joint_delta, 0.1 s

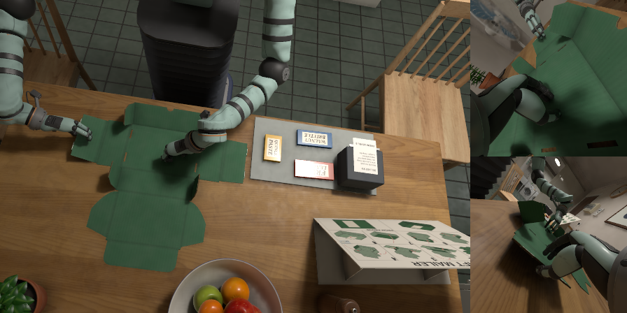R joints 37 50 -34 67 146 -82 -71, 494 -251 30, 4 40 -91, 8 91 41, 23, tips 13 21 105, 18 57 105, 3 57 105. L joints 40 17 -29 81 75 -82 -12, 508 33 14, 0 -1 -100, -34 94 -1, 25, tips 13 -22 103, 17 -58 105, 4 -61 104. Torso joints 233. Base. Camera 849 133 977, -35 8 -93, -11 99 12

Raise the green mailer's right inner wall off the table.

R528488489490518455510485t500514496i500492498m500496499 L496498497490492507491505t500503502i500497501m500501501 B500500500
